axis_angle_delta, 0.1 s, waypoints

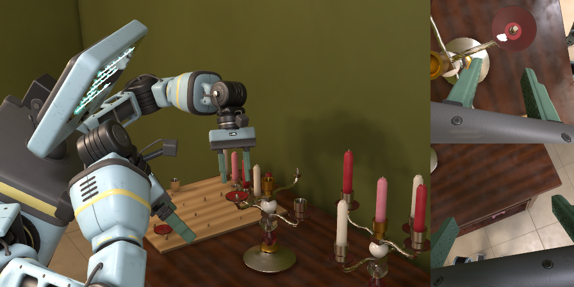R 401 -179 354, 54 20 -82, 34 -94 0, 110. L 516 226 252, 5 -43 -90, -99 -10 0, 47. Base. Camera 493 -1256 928, -2 93 -37, 100 0 -4

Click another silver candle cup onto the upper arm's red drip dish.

right position: -0.1 0.0 0.0; rotation: -0.41 0.23 -0.88 0.6
left position: -0.1 4.3 -1.8; rotation: 0.00 -0.01 1.00 9.0
base: 0.0 0.0 0.0
